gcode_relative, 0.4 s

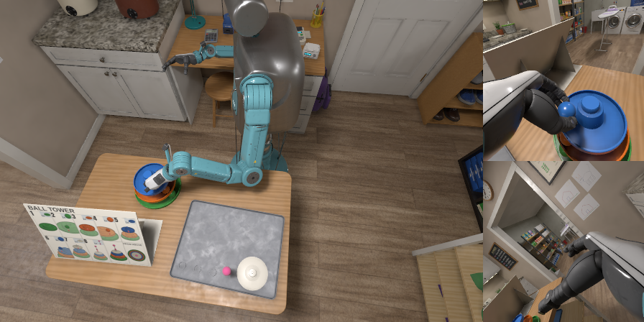R 428 -157 236, 34 94 0, 94 -34 3, 96, tips 15 -12 123, 21 106 124, 4 106 125. L 480 409 164, 36 -39 -85, -74 -68 0, 29, tips 15 -25 124, 21 -68 125, 4 -69 125. Base. Camera 100 835 1075, 1 -48 -88, -100 4 -4

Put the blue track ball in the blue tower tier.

T2 G91 G1 X0.8 Y-0.9 Z-14.2 A0.0 B0.0 C0.0 S14.3
